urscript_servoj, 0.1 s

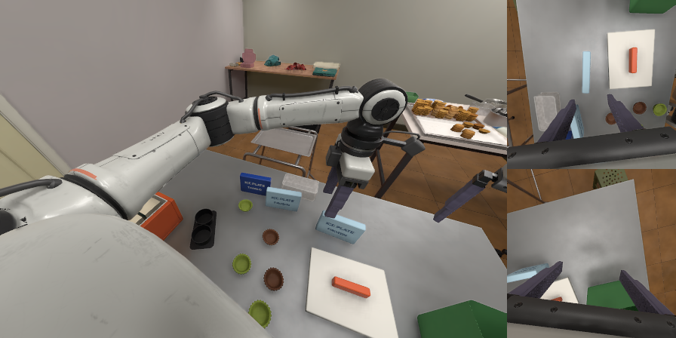R joints 98 36 -90 74 -85 96 -131, 558 -241 183, 1 0 -100, -19 -98 0, 128. L joints 89 16 -79 83 88 -101 -3, 487 49 162, -2 1 -100, -94 -35 1, 71. Torso joints 345. Base. Camera 138 49 522, 61 44 -66, 58 -81 0
servoj([1.7102, 0.6343, -1.5666, 1.2908, -1.4888, 1.6802, -2.2912]) # right
rq_move(0) # right
servoj([1.5466, 0.2801, -1.3736, 1.4405, 1.5331, -1.7707, -0.0546]) # left
rq_move(114) # left
set_torso([0.345])
set_base([0.000, 0.000, 0.0000])

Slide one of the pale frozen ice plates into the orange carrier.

servoj([1.7098, 0.6340, -1.5667, 1.2914, -1.4885, 1.6800, -2.2903]) # right
servoj([1.5347, 0.1398, -1.3945, 1.2697, 1.4827, -1.7221, -0.2213]) # left
